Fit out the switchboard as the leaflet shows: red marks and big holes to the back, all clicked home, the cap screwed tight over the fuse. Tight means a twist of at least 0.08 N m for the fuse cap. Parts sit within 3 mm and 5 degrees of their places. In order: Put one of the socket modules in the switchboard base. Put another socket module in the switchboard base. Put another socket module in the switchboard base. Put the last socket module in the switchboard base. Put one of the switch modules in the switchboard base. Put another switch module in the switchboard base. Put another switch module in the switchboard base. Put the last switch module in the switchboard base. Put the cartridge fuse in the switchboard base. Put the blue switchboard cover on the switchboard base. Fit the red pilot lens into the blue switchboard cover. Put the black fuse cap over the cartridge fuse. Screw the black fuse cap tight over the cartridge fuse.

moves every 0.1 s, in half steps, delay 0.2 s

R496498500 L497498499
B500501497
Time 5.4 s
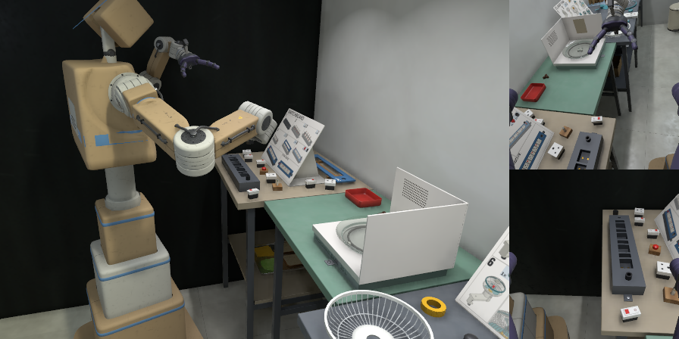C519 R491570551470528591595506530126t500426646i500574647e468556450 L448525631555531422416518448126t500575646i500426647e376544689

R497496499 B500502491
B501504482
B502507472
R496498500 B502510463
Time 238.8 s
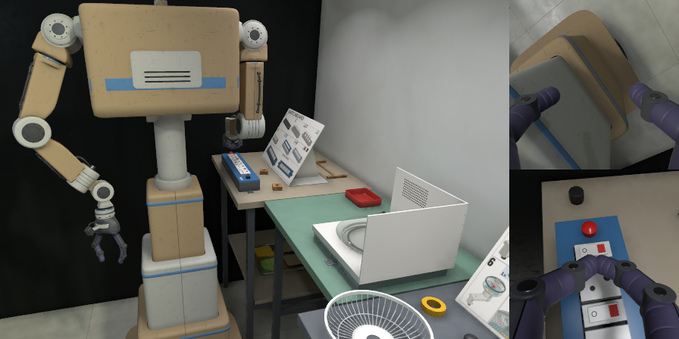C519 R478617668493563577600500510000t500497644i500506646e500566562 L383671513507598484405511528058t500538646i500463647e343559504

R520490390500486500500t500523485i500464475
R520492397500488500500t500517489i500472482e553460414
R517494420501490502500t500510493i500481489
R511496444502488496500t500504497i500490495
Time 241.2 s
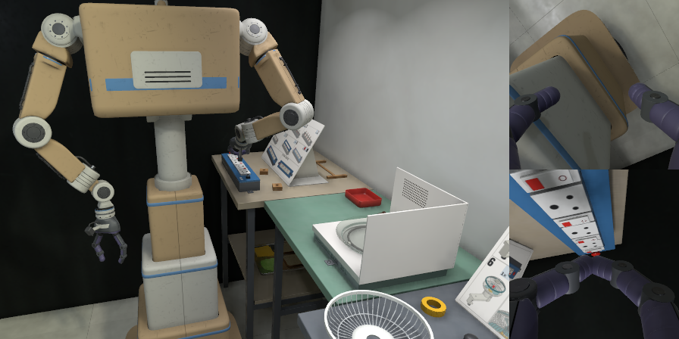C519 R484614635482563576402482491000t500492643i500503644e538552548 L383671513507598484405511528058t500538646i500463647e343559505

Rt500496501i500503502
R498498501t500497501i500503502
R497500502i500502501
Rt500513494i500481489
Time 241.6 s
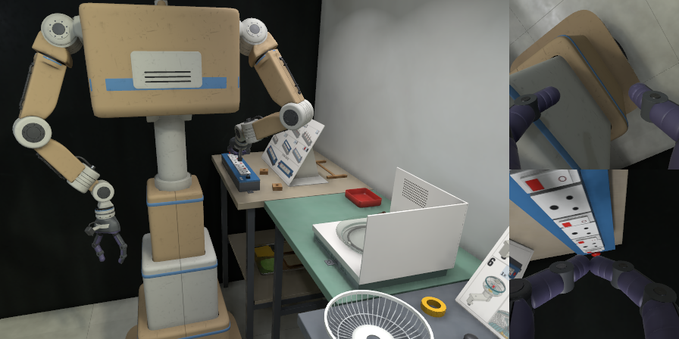C519 R484614635482563576402482491000t500488644i500504645e538553548 L383671513507598484405511528058t500538646i500463647e343559505

Rt500527484i500464472
Rt500532478i500459462
Rt500525483i500466471
Rt500518488i500473479
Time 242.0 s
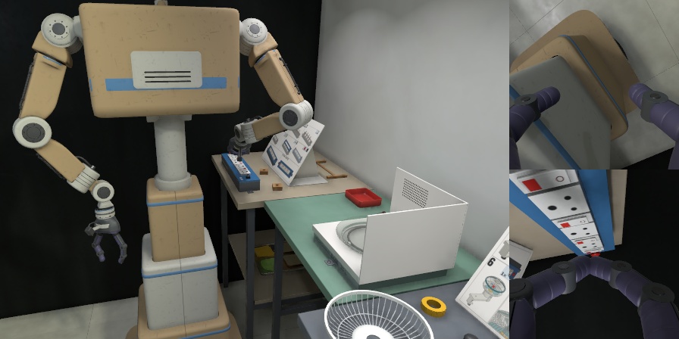C519 R484615635482563576402482491000t500491643i500501643e538553548 L383671513507598484405511528058t500538646i500463647e343559505

Rt500512493i500480487
Rt500505497i500489493
Rt500499500i500498499
Rt500494502i500506503
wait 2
Rt500510495i500486492
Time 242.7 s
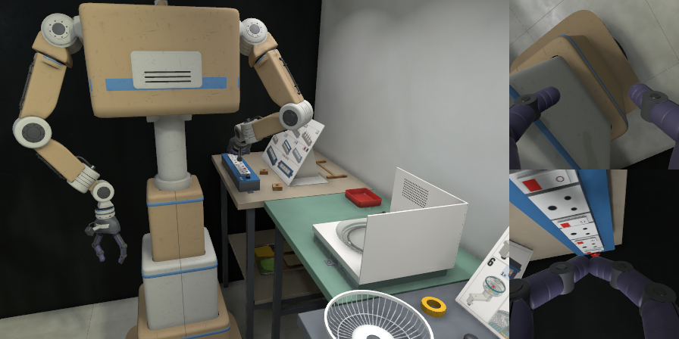C519 R484615635482563576402482491000t500488643i500503644e538553548 L383671513507598484405511528058t500538646i500463647e343559505

Rt500525486i500467475 B501500500
Rt500533478i500457460 B506500500
Rt500526484i500466471 B515500500
Rt500519489i500473479 B525500500
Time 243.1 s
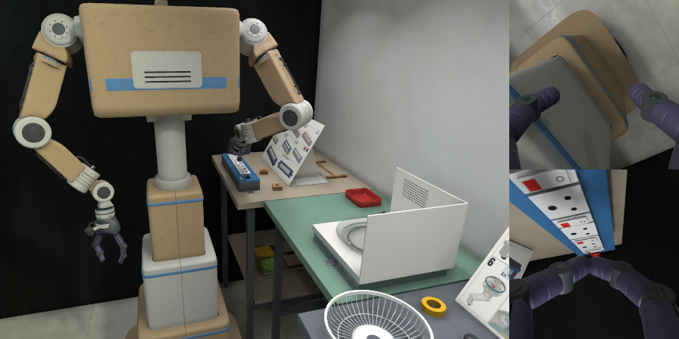C519 R484615635482563576402482491000t500490642i500501643e538553548 L383671513507598484405511528058t500538646i500463647e343559505

R498500508t500512493i500480487 B533500500
Rt500506497i500488493 B541500500
Rt500499500i500497499 B546500500
Rt500494502i500506503 B551500500
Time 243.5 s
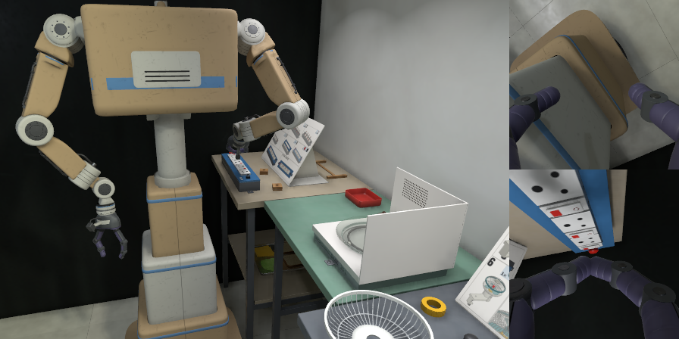C519 R481614644482563576402482491000t500491641i500502642e535553558 L381671522507598484405511528058t500538646i500463647e340559514

Rt500494502i500506503 B552500499
B554499499
Rt500510496i500487493 B552499500
Rt500525487i500467476 B549500500
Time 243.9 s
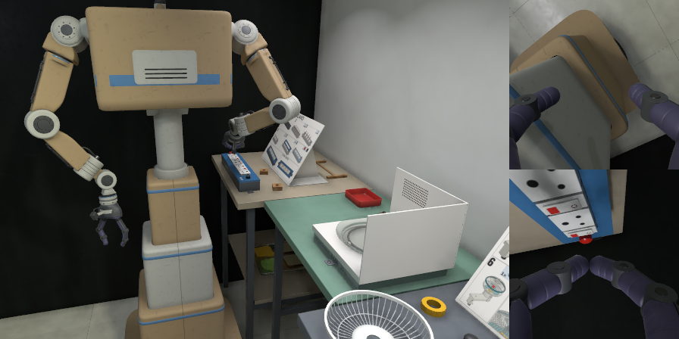C519 R476614664482563576402482491003t500486643i500505644e530553577 L375671542507598484405511528058t500538646i500463647e335559534

Rt500534478i500457461 B544500500
Rt500525484i500466471 B538500500
Rt500519489i500473480 B531500500
Rt500512493i500480487 B520500500
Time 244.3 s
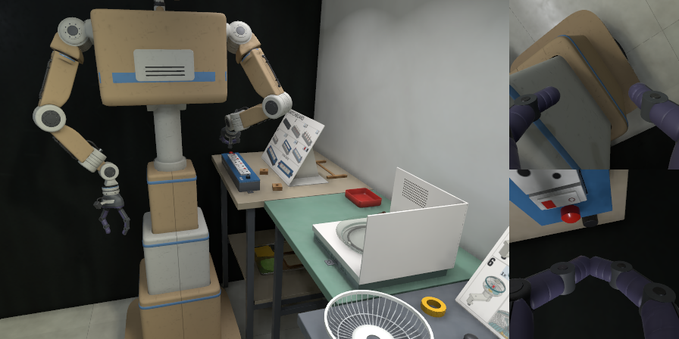C519 R471615685482563576402482491000t500491641i500501642e525553597 L370671562507598483405511528058t500538646i500463647e330559553

Rt500506497i500488493 B512500500
Rt500499500i500497499
Rt500493502i500506503
Ri500506503
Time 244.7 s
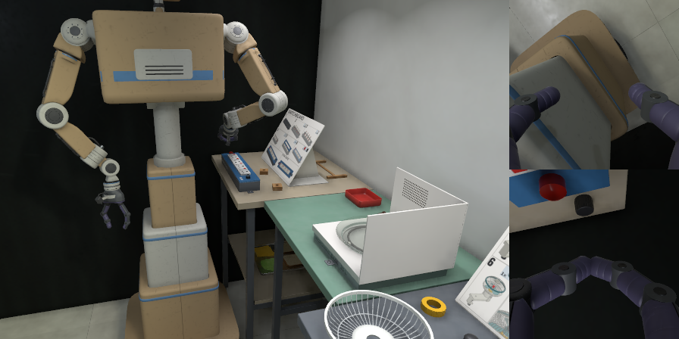C519 R468615694482563576402482491000t500491641i500502642e522553606 L367671571507598483405511528058t500538646i500463647e327559563

hold
R499498503t500513494i500483490
Rt500528485i500464473
Rt500533479i500458462
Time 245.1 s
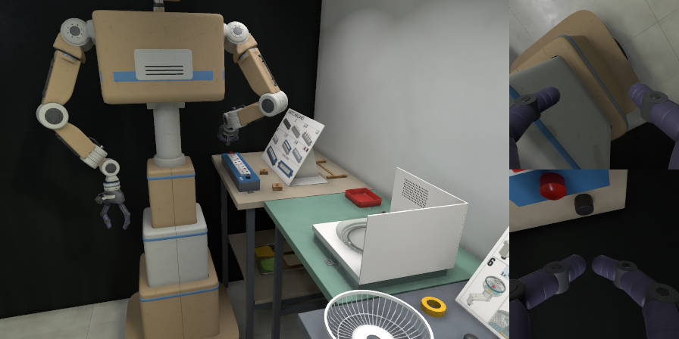C519 R468614693482563576402482491006t500484643i500507645e522553606 L367671571507598484405511529058t500538646i500463647e327559563

Rt500524486i500467473
Rt500517490i500474481
Rt500511494i500481488
Rt500505497i500490494
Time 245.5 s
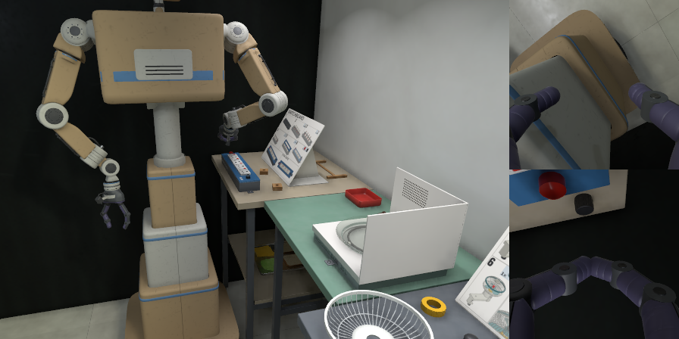C519 R468614694482563576402482491000t500492641i500501642e522553606 L367671571507598484405511528058t500538646i500463647e327559563

Rt500498500i500499500
Rt500493502i500506503
Ri500506503
Rt500496502
Rt500514494i500481489
Rt500529484i500463471
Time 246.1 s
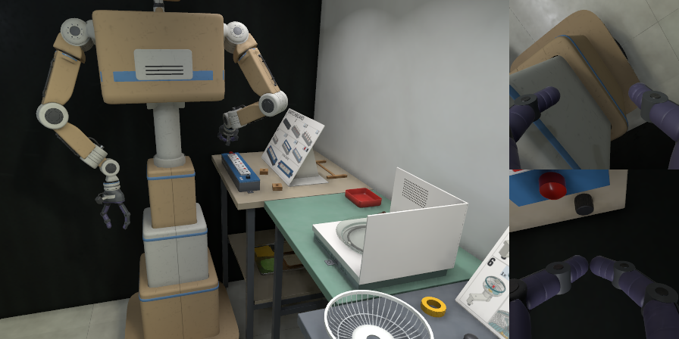C519 R468614693482563576402482491004t500486643i500505644e522553606 L367671571507598484405511528058t500538646i500463647e327559563

Rt500533479i500458462
Rt500526483i500465470
Rt500519488i500471478
Rt500513492i500479485
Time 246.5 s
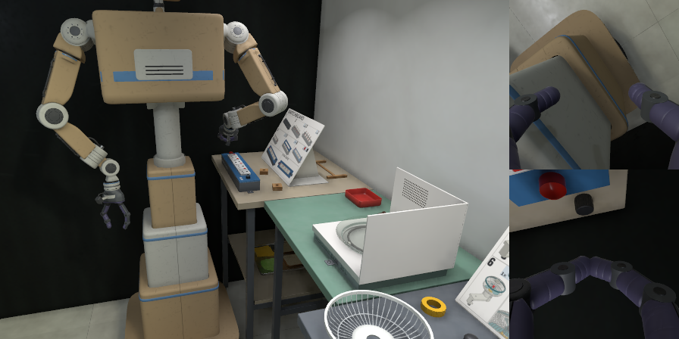C519 R468614693482563576402482491000t500492641i500501642e522553606 L367671571507598484405511528058t500538646i500463647e327559563

Rt500507496i500487492
Rt500501499i500496498
Rt500494502i500505503
Rt500494502i500506503
Ri500505503
Rt500507498i500491496
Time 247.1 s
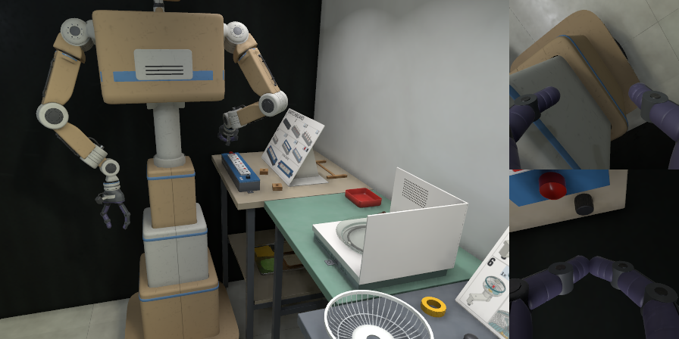C519 R468614693482563576402482491000t500488642i500504643e522553606 L367671571507598484405511528058t500538646i500463647e327559563

Rt500522489i500470480
Rt500533479i500458462
Rt500527483i500465469
Rt500520488i500471478
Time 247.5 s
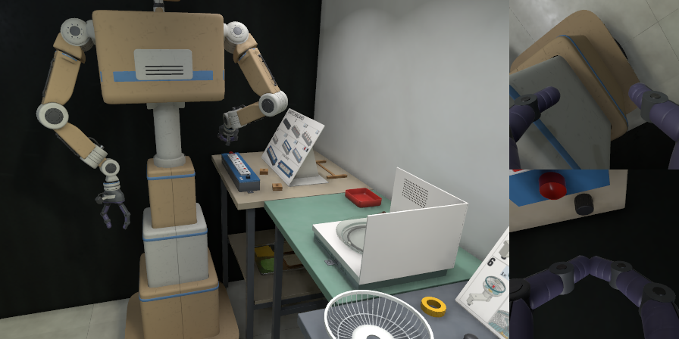C519 R468614693482563576402482491000t500491641i500501642e522553606 L367671571507598484405511528058t500538646i500463647e327559563

Rt500513492i500478485
Rt500507496i500486492
Rt500501499i500495498
Rt500495502i500505503
Rt500494502i500507503
hold
Rt500506498i500491496
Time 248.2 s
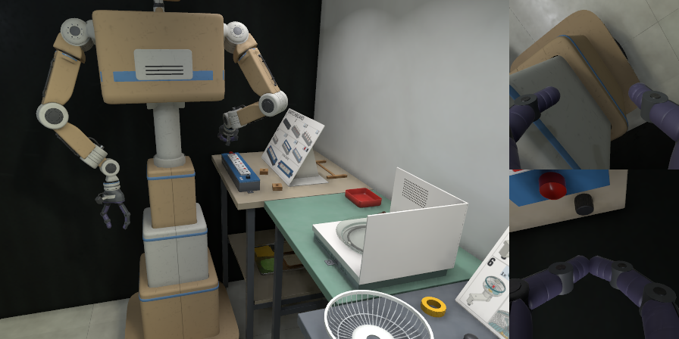C519 R468614693482563576402482491000t500488642i500503644e522553606 L367671571507598484405511528058t500538646i500463647e327559563

Rt500522489i500470480
Rt500533479i500457462
Rt500527483i500465469
Rt500520488i500471477
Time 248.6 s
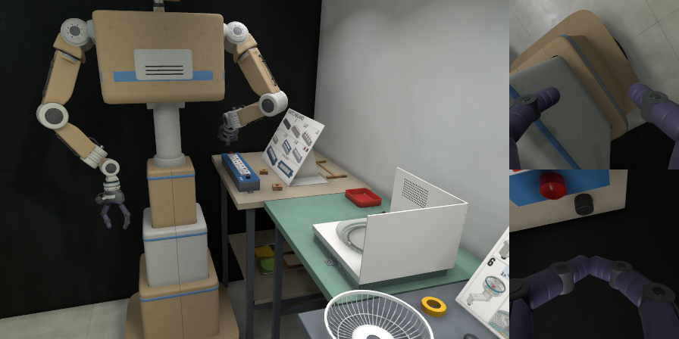C519 R468614693482563576402482491000t500490641i500501643e522553606 L367671571507598484405511528058t500538646i500463647e327559563

Rt500513492i500478485
Rt500507496i500486492
Rt500501499i500495497
Rt500495502i500505503
Rt500494502i500507503
Ri500506503
Rt500505499i500493497
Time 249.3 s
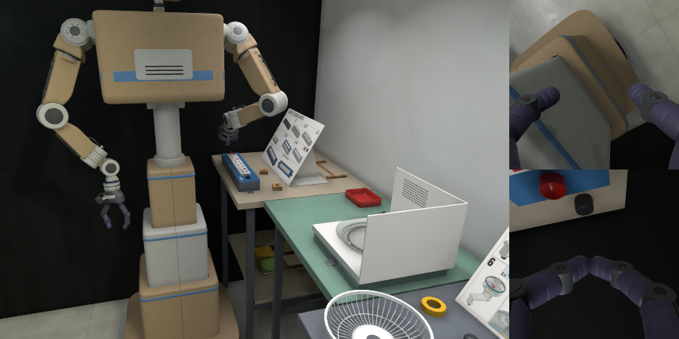C519 R468614693482563576402482491000t500488642i500503644e522553606 L367671571507598484405511528058t500538646i500463647e327559563

Rt500521490i500472481
Rt500533480i500458463
Rt500527482i500464467
Rt500521487i500471476
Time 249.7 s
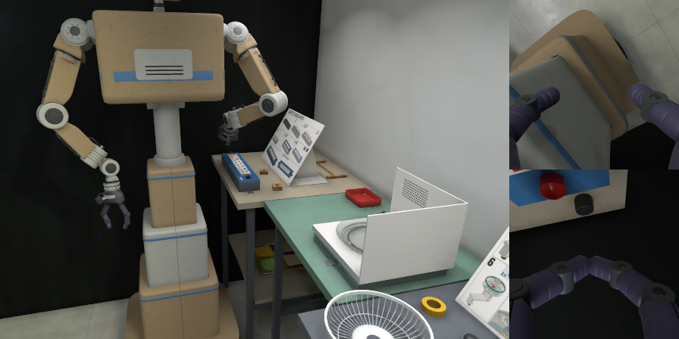C519 R468614693482563576402482491000t500491642i500501643e522553606 L367671571507598484405511528058t500538646i500463647e327559563

Rt500514491i500478484
Rt500508496i500486491
Rt500501499i500494497
Rt500495502i500504502
Rt500494502i500506503
hold
Rt500504498i500494497
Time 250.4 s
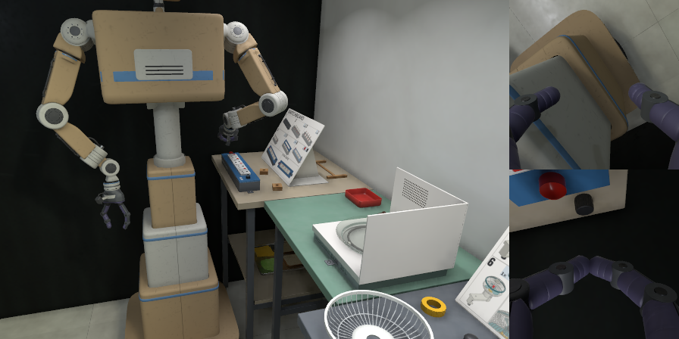C519 R468614693482563576402482491000t500488642i500503643e522553606 L367671571507598484405511529058t500538646i500463647e327559563

Rt500521490i500472482
Rt500532480i500458464
Rt500527482i500464468
Rt500520488i500470477
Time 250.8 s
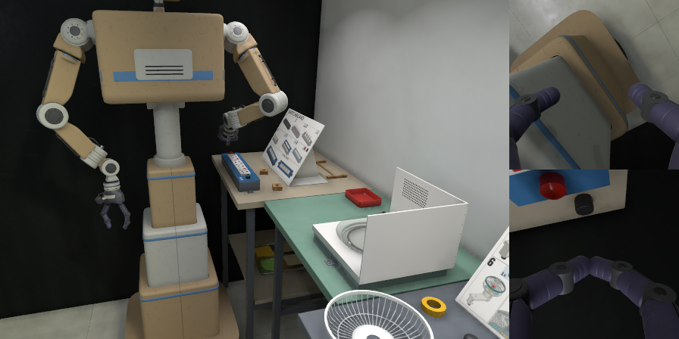C519 R468614693482563576402482491000t500491641i500501642e522553606 L367671571507598484405511528058t500538646i500463647e327559563

Rt500514492i500477484
Rt500507496i500485491
Rt500501499i500494497
Rt500495502i500504502
Rt500494502i500506503
Rt500495502
Rt500509497i500488494
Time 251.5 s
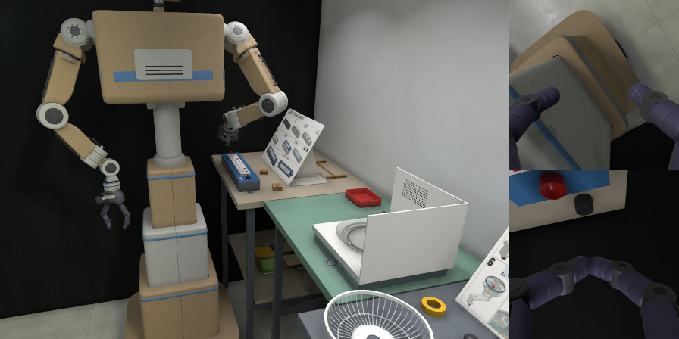C519 R468614693482563576402482491000t500489642i500502643e522553606 L367671571507598484405511528058t500538646i500463647e327559563

Rt500524487i500468476
Rt500533478i500458461
Rt500525484i500466471
Rt500521487i500471477
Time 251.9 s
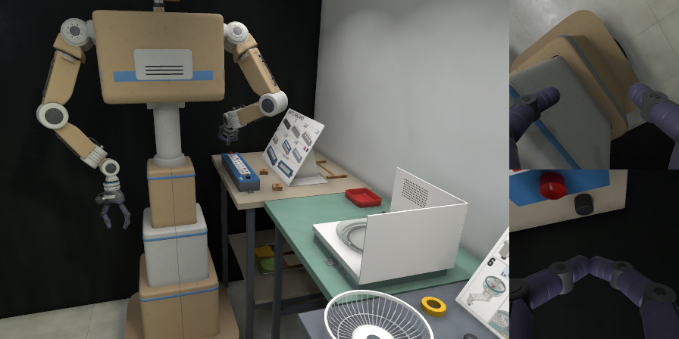C519 R468614693482563576402482491000t500490642i500501642e522553606 L367671571507598484405511528058t500538646i500463647e327559563

R499500505495500499500t500510494i500483488
R497500514488498496500t500489502i500511502
R496500524478498495500t500474504i500532506
R494498532470498493500t500473504i500535506
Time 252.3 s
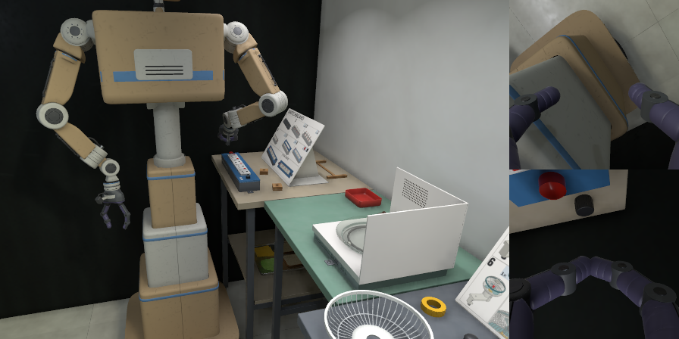C519 R468615694482565574402483492000t500491641i500502642e522553607 L367671571507598484405511528058t500538646i500463647e327559563

R491498538464498491500t500482502i500526504
R493498542464498491500t500495501i500510501
R496496544465498488500t500501501i500501500e445532556
R500498542465500488500t500503501e389552541
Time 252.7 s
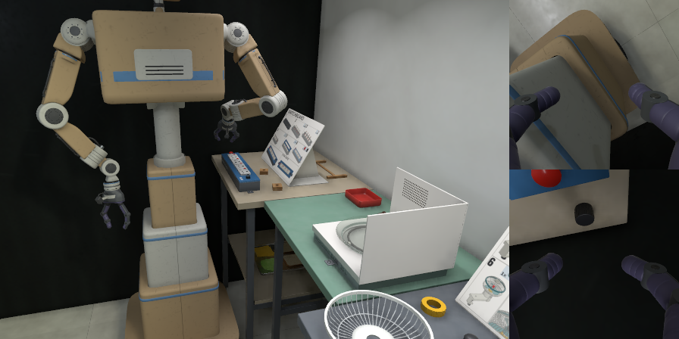C519 R466615701485580559401486494052t500465645i500533648e522555618 L367671571507598484405511528058t500538646i500463647e327559563

R499506538463500489500i500498499
R495514531462500491500t500502500i500498499
R490524530460500492500t500502500i500498499
R489532528461500493500
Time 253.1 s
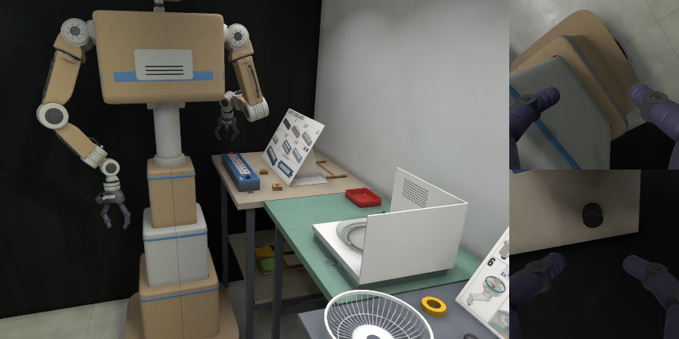C519 R467616709492592538400493496049t500467646i500532647e505563629 L367671571507598484405511528058t500538646i500463647e327559563

R490542522463500492500i500499500
R493548516465502493500t500501500i500499500
R499542510473502493500
R501530502482502494500t500501500i500499500
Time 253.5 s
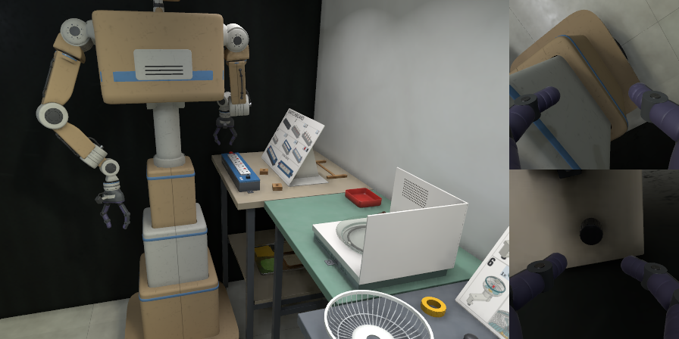C519 R465625714497599512400497497046t500469646i500531647e487562646 L367671571507598484405511528058t500538646i500463647e327559563

R500516500492500498500t500501500i500499500
R501504497497500499500
R501498497i500499500
hold
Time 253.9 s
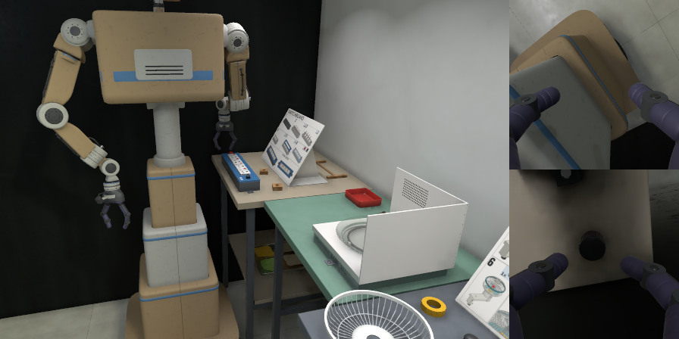C519 R465631715500600500400500498044t500470646i500530647e486558657 L367671571507598484405511528058t500538646i500463647e327559563

hold
R502502499
R502506499
R502514496
R502520496501500502500
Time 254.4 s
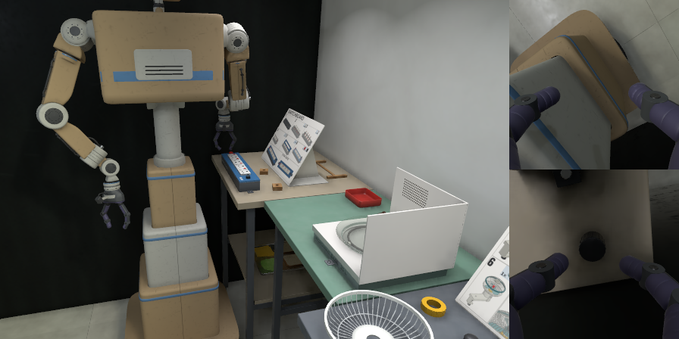C519 R465631715500600500400500499043t500470646i500529647e486558657 L367671571507598484405511528058t500538646i500463647e327559563

R502524496
R503524498
R502520499
R501514497
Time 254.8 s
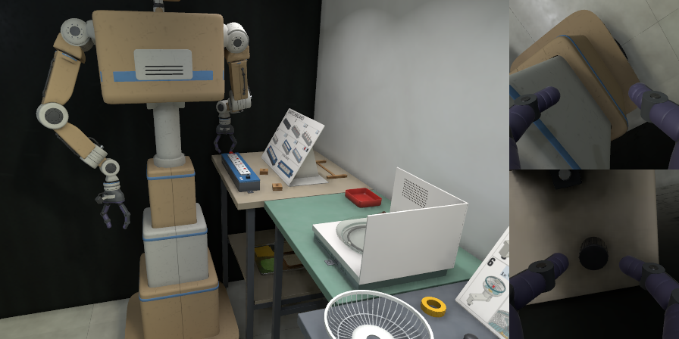C519 R465636715500600500400500499043t500470646i500529647e487557658 L367671571507598484405511528058t500538646i500463647e327559563

R501506497
hold
hold
hold
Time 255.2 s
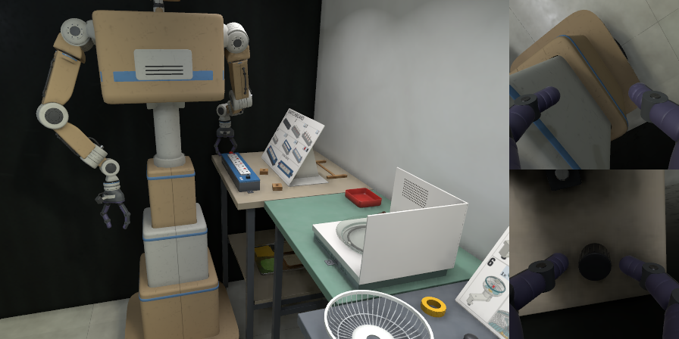C519 R465639715500600500400500499043t500470646i500529647e488557659 L367671571507598484405511528058t500538646i500463647e327559563

hold
hold
R500498496
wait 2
R499496498
hold
Rt500505500i500495500
hold
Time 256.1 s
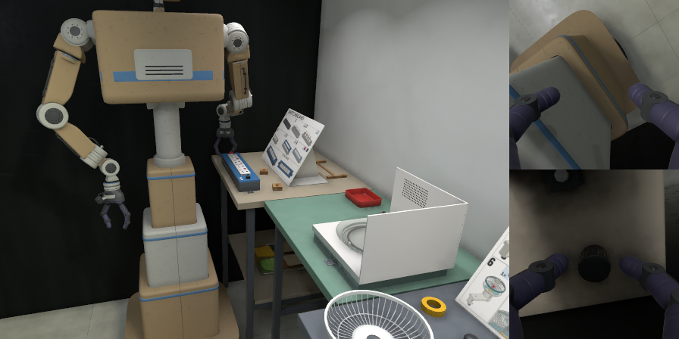C519 R465639715500600500400500499043t500470646i500529647e488557659 L367671571507598484405511528058t500538646i500463647e327559563

Ri500495500
Rt500505500i500495500
Ri500495500
Rt500504500i500495500
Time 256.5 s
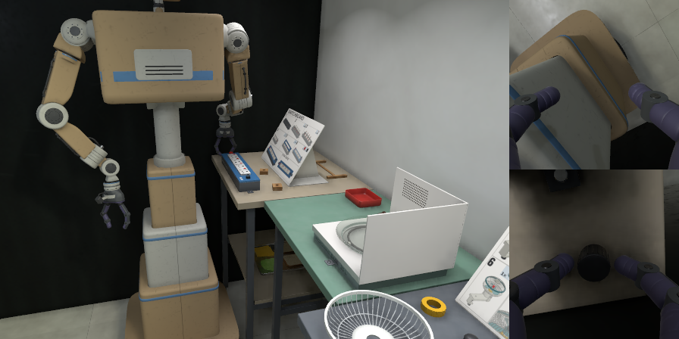C519 R465639715500600500400500499033t500475646i500524647e488557659 L367671571507598484405511528058t500538646i500463647e327559563

Rt500504500i500495500
Rt500504500i500495500
Rt500501500i500497499
Rt500505498i500491497
Rt500509496i500485494
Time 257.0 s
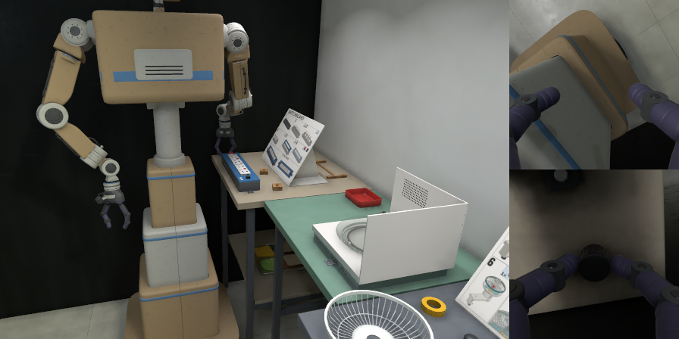C519 R465639715500600500400500499024t500480646i500520647e488557659 L367671571507598484405511528058t500538646i500463647e327559563

Rt500511496i500484494
R501494497t500511496i500484494
R501484497
R499470498
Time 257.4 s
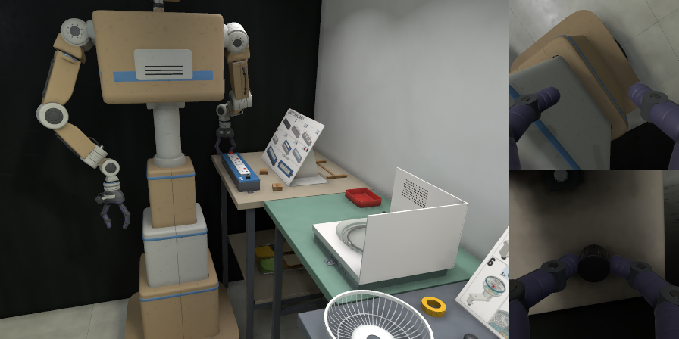C519 R465639715500600500400500499022t500481645i500518646e488557659 L367671571507598484405511528058t500538646i500463647e327559563

R500452500
R501436495
R503424486
R510424470
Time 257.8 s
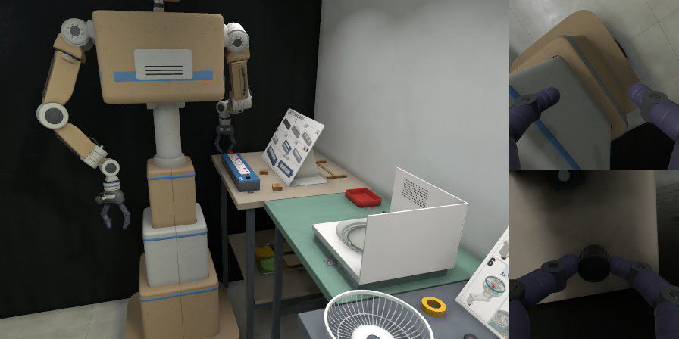C519 R465634715499600500400499499021t500481645i500518646e487558657 L367671571507598484405511528058t500538646i500463647e327559563

R520438448
R526460435e432514438
R523480442
R517492462
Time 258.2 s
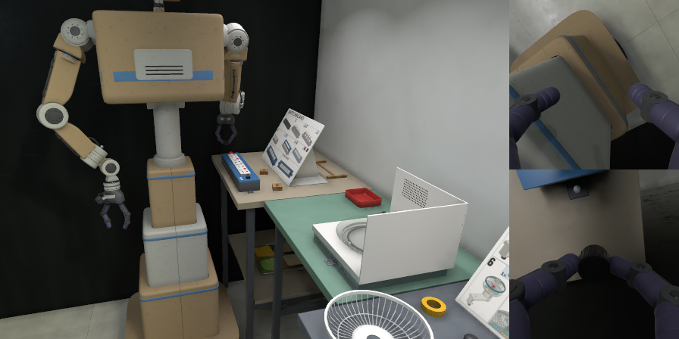C519 R467619709499600501400499499021t500481645i500518646e475561649 L367671571507598483405511528058t500538646i500463647e327559563

R509498483
R504498495
R501498497
hold
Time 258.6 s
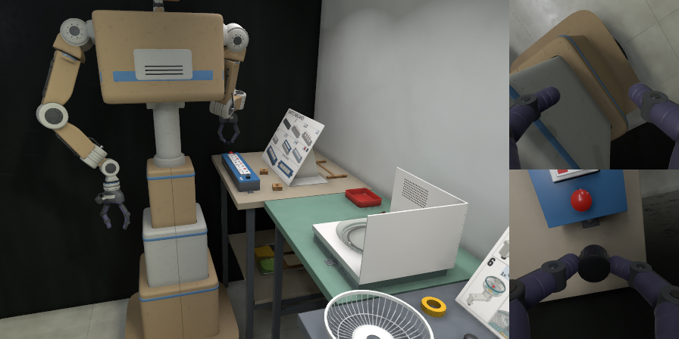C519 R471617701499600501400499499021t500481645i500518646e469562641 L367671571507598484405511528058t500538646i500463647e327559563

B498500500
B492500500
B483500500
B473500500
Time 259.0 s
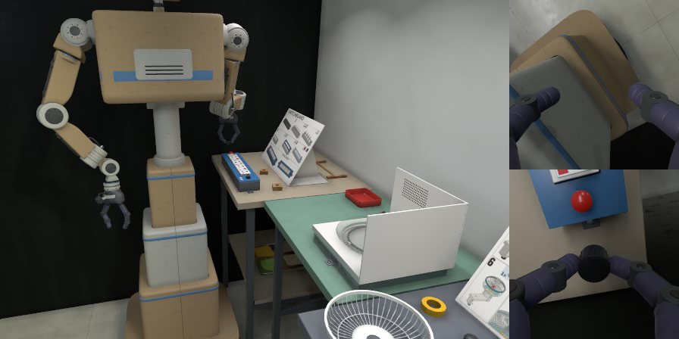C519 R471617701500600500400500499021t500481645i500518646e469562641 L367671571507598484405511528058t500538646i500463647e327559563

B463500500
B454500500
B447500500
B441500501
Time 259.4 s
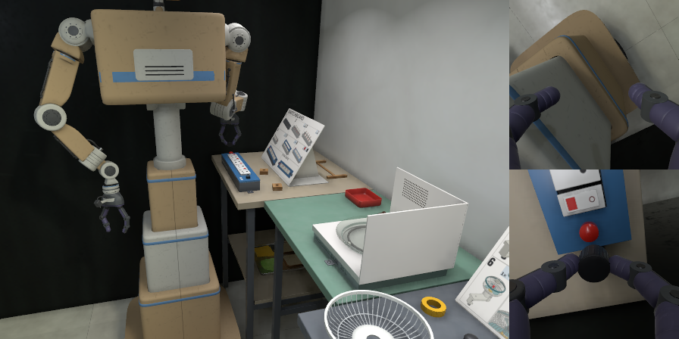C519 R473617690500600500400500499021t500481645i500518646e471562630 L370671561507598483405511528058t500538646i500463647e330559552

B435500501
B430500500
B428500500
B428501500
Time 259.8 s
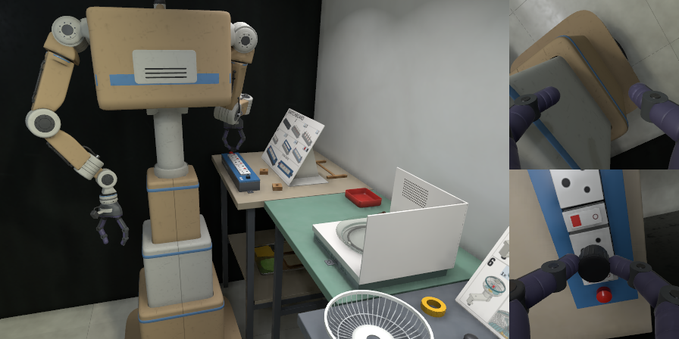C519 R480617668500600500400500498021t500481645i500518646e478562608 L376671538507598483405511528058t500538646i500463647e336559529

B429501500
B430500500
B433500501
B439500501
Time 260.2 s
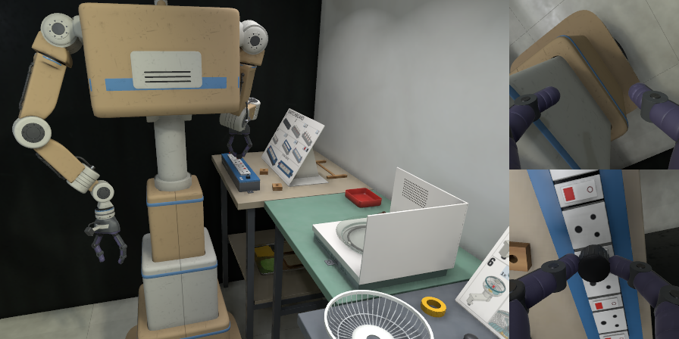C519 R488617638500600500400500498021t500481645i500518646e486562579 L384671509507598484405511528058t500538646i500463647e344559501

B446500500
B452500500
B460500500
B470500500
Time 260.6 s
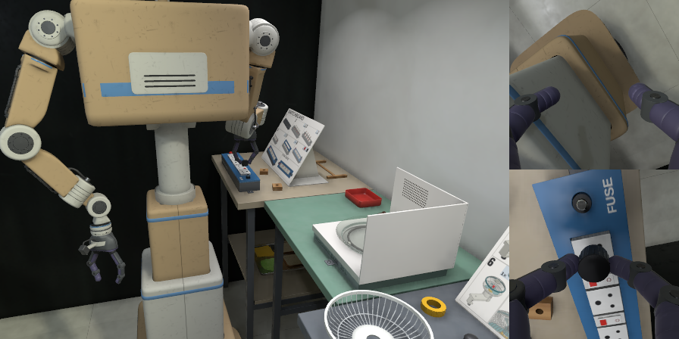C519 R495617613499600500400500498021t500481645i500518646e493562554 L391671484507598484405511528058t500538646i500463647e351559476

B480500500
B490500500
hold
hold
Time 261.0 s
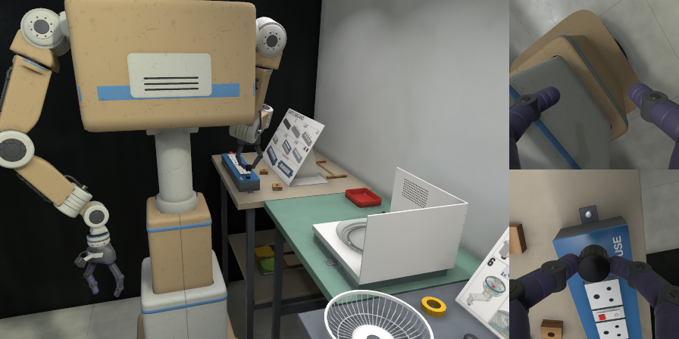C519 R498617600499600500400499498021t500481645i500518646e497562541 L395671470507598484405511528058t500538646i500463647e355559463

hold
hold
hold
R500498504
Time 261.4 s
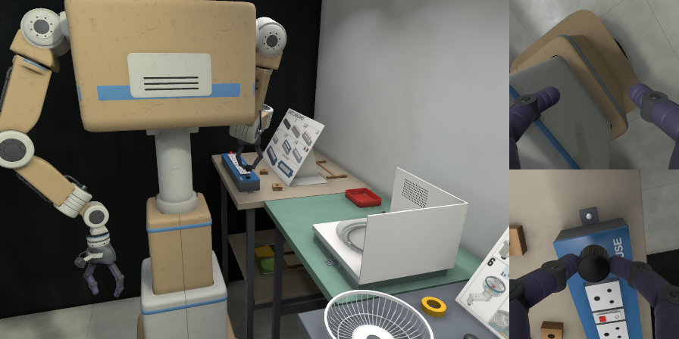C519 R498617600500600500400500498021t500481645i500518646e497562541 L395671471507598484405511528058t500538646i500463647e355559462

R499502514
R498508520
R498516520
R501516513
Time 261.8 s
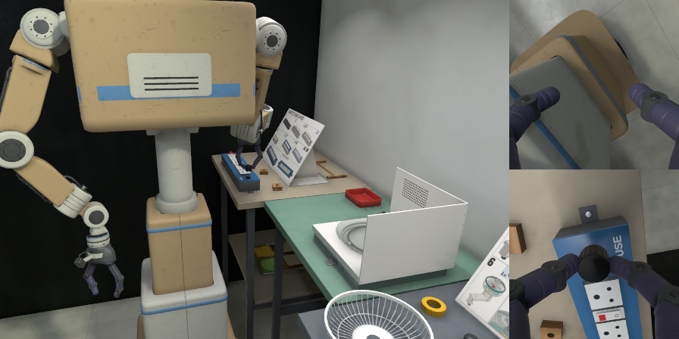C519 R498617602500600500400500498021t500481645i500518646e498562542 L395671470507598484405511528058t500538646i500463647e355559462

R501514506
R500506500501502502500
R501500497
hold
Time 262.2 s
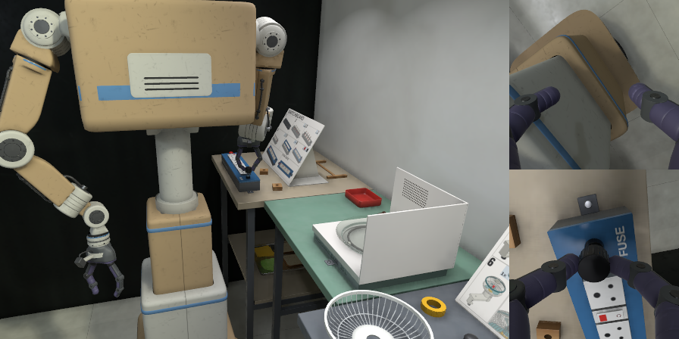C519 R498621605500600500400500498021t500481645i500518646e504562545 L395671471507598484405511528058t500538646i500463647e355559462

hold
R499502498
R498506497
R501508497
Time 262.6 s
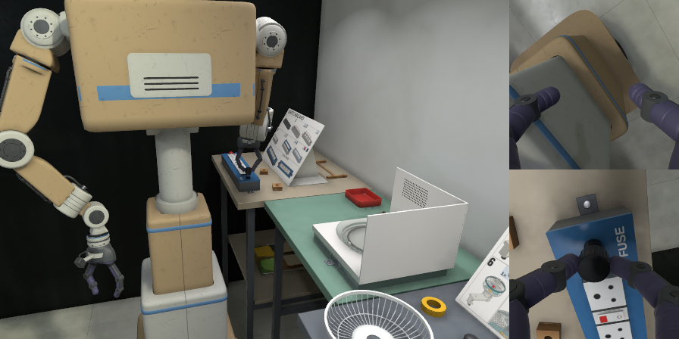C519 R498621605499600500400499499021t500481645i500518646e504562545 L395671470507598484405511528058t500538646i500463647e355559462

R502508499
R502508499
R501510497
R501508497
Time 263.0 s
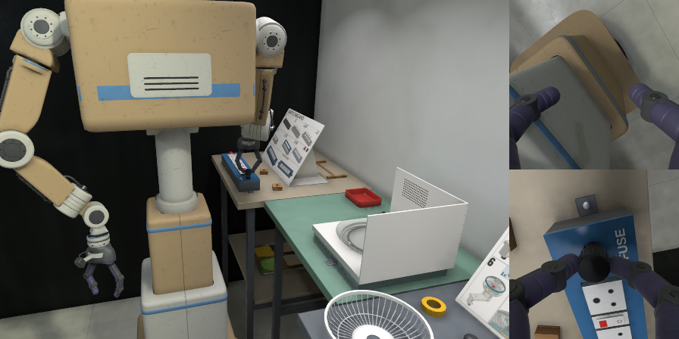C519 R498623605499600500400499499021t500481645i500518646e506562545 L395671470507598484405511528058t500538646i500463647e355559462

R501506497
R501504497
R501504497500506500500
R501500497500542500500
